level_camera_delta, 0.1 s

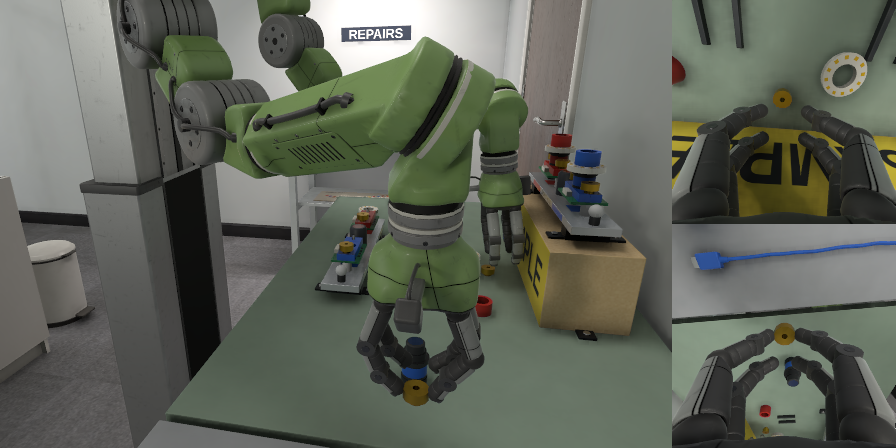R 76 279 373, 4 99 12, -96 0 28, 20, tips 18 -17 147, 18 19 147, -18 16 146, -18 -14 146. L 292 321 765, 12 99 -2, 15 0 99, 36, tips 18 26 147, 18 -26 147, -18 -26 147, -18 26 146. Base. Camera 366, -1 33 95, 100 2 0

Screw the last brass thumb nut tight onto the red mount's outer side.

R500500500500500500484t500505499i500493498m500497499r500503499 L500500500500500500501t500500500i500500500m500500500r500501500 B500500500
